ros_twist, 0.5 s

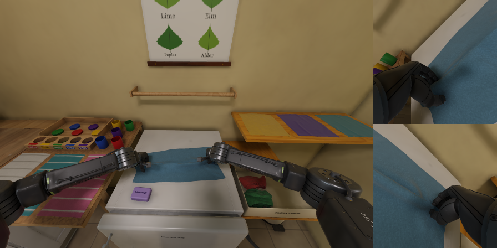R 573 -119 121, 0 0 -100, 100 0 0, 2, tips 13 37 101, 17 51 104, 3 52 104, -11 51 102, -23 52 92. L 547 212 123, 1 0 -100, -100 0 -1, 37, tips 13 -14 104, 17 -63 106, 3 -63 105, -11 -63 102, -23 -64 92. Base. Head 0 34. Camera 142 0 663, 82 0 -57, 0 -100 0

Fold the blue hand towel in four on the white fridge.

right_twist: {linear: {x: 0.000, y: 0.000, z: 0.000}, angular: {x: 0.00, y: 0.00, z: 0.00}}
right_gripper: {position: 0.020}
right_thumb: {thumb_x: -0.002, thumb_y: -0.020, thumb_z: 0.005}
right_index: {index_x: 0.000, index_y: 0.012, index_z: 0.003}
right_middle: {middle_x: 0.000, middle_y: 0.008, middle_z: 0.003}
right_ring: {ring_x: 0.000, ring_y: 0.012, ring_z: 0.000}
right_little: {little_x: 0.000, little_y: 0.012, little_z: 0.000}
left_twist: {linear: {x: 0.000, y: 0.000, z: 0.000}, angular: {x: 0.00, y: 0.00, z: 0.00}}
left_gripper: {position: 0.000}
left_thumb: {thumb_x: 0.005, thumb_y: -0.063, thumb_z: -0.016}
left_index: {index_x: 0.000, index_y: 0.032, index_z: -0.008}
left_middle: {middle_x: 0.000, middle_y: 0.019, middle_z: -0.005}
left_ring: {ring_x: 0.000, ring_y: 0.015, ring_z: 0.000}
left_little: {little_x: 0.000, little_y: 0.018, little_z: 0.000}
cmd_vel: {linear: {x: 0.000, y: 0.000}, angular: {z: 0.000}}
head: {pan: 0.00, tilt: 0.00}
